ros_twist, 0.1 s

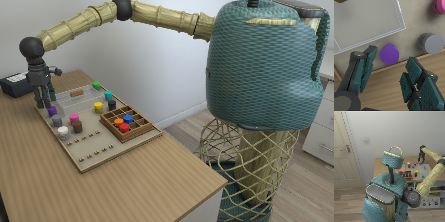R 901 15 89, 0 0 -100, 6 100 0, 51. Base. Camera 494 992 623, -10 -84 -53, -99 11 2

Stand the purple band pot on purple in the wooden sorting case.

twist: {linear: {x: 0.006, y: -0.010, z: -0.014}, angular: {x: 0.00, y: 0.00, z: 0.00}}
gripper: {position: 0.051}
cmd_vel: {linear: {x: 0.000, y: 0.000}, angular: {z: 0.00}}
